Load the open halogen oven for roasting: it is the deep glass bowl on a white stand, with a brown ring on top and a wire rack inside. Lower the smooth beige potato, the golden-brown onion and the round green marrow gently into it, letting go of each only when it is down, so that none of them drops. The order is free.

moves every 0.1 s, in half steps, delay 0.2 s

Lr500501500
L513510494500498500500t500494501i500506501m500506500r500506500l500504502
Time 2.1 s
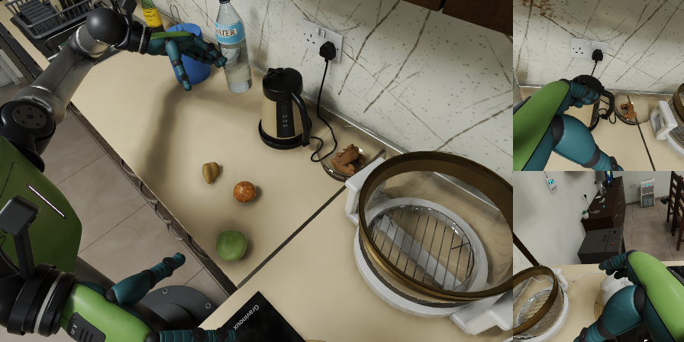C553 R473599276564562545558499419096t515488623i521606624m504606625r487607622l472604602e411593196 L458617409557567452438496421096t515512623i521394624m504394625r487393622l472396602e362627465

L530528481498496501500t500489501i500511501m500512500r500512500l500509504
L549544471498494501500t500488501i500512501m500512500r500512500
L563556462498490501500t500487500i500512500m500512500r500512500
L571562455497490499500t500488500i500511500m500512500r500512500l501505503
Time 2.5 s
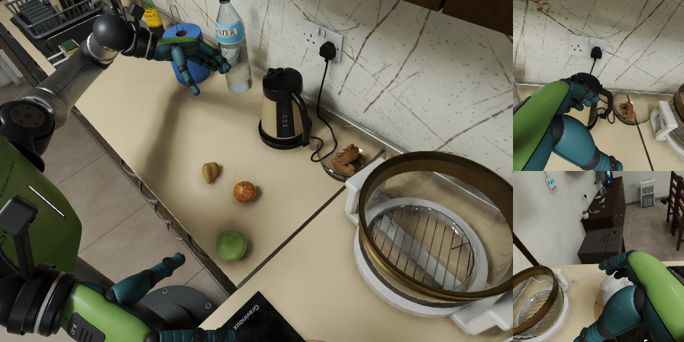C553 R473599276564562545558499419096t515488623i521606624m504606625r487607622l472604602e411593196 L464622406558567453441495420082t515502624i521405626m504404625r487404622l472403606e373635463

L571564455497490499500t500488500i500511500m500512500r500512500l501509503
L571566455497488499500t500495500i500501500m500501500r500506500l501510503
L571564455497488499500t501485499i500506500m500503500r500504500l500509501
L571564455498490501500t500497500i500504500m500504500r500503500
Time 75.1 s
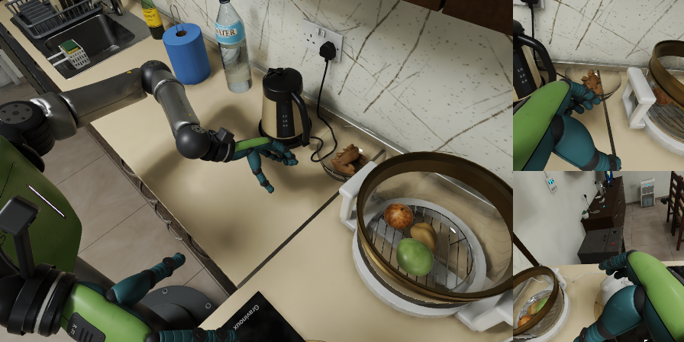C553 R473599276564562545558499419096t515488623i521606624m504606625r487607622l472604602e411593196 L497662366557570456439500421080t515501624i521406626m504406625r487405622l472406607e414641442

hold
hold
hold
hold
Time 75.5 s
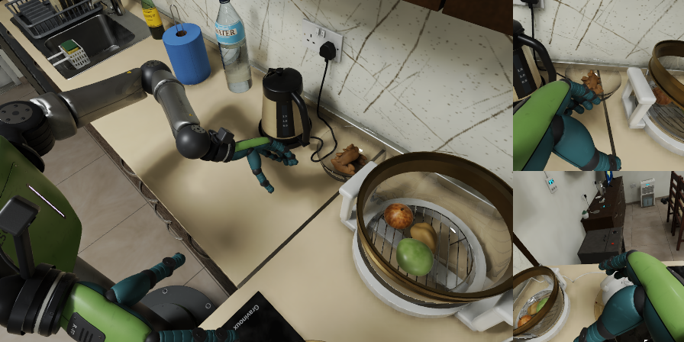C553 R473599276564562545558499419096t515488623i521606624m504606625r487607622l472604602e411593196 L497662366557570456439500421080t515501624i521406626m504406625r487405622l472406607e414641442

done
